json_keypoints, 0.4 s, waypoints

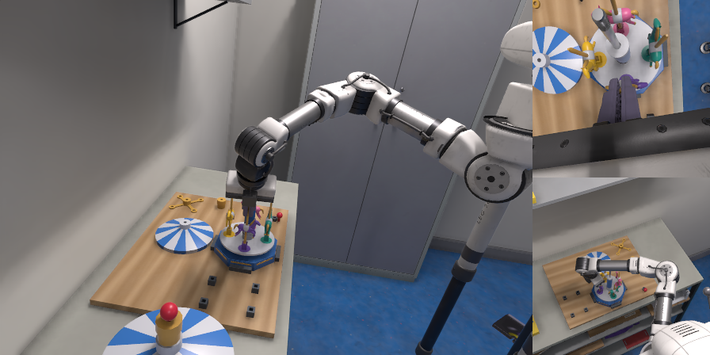R 759 -25 176, 4 -40 -92, -99 -10 0, 3. Base. Camera 681 696 611, 6 -91 -42, -99 -12 12
{"arm": {"points": [754.2, 22.4, 285.9, 770.7, -24.2, 176.0, 747.6, -26.6, 176.0]}, "base": [0.0, 0.0, 0.000]}

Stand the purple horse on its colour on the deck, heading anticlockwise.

{"arm": {"points": [754.2, 22.3, 281.9, 769.2, -24.4, 172.0, 749.2, -26.5, 172.0]}}
